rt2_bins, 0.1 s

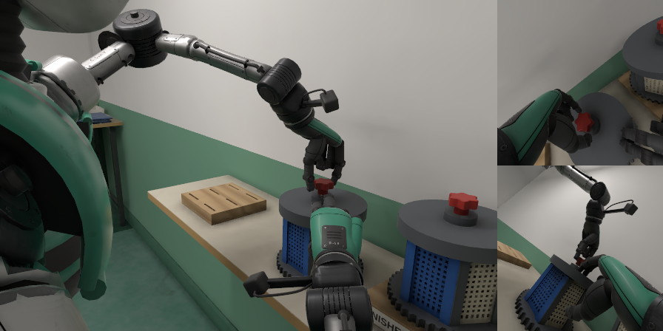R 502 25 119, 48 68 -55, 31 46 83, 70, tips 15 4 125, 24 89 125, 6 89 125, -10 40 66, -21 39 59. L 561 112 185, -1 0 -100, -99 -17 1, 29, tips 15 -16 124, 15 -77 125, 7 -43 74, -10 -40 66, -21 -39 59. Base. Camera 153 -441 413, 39 88 -28, 91 -41 -1

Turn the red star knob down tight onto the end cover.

0 128 128 128 128 128 128 108 128 128 128 128 128 128 128 128 128 128 128 128 128 128 128 128 128 128 129 128 170 177 128 128 128 128 128 128 128 128 128 128 128 128 128 128 128 128 128 128
